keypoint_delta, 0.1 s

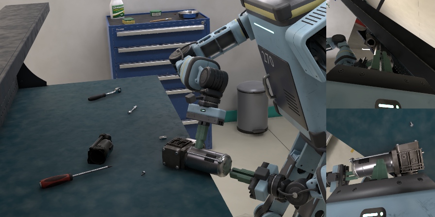R 80 612 1331, -26 90 -35, -82 -2 57, 0. L 186 698 1296, -81 -2 59, -55 36 -75, 7. Base. Camera 697, -2 34 94, 100 5 0

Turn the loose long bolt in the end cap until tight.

R499510499502502502502502502 L501500501494513491506487507 B500500500
